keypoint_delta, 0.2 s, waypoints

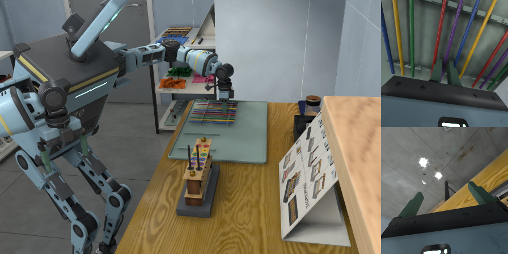R -401 571 965, 0 100 0, 71 0 70, 110. L 135 779 1725, 0 100 0, 19 0 98, 15. Base. Camera 804, -2 45 90, 100 5 0

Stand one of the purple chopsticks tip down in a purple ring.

R500500500 L500502500500500500500500500
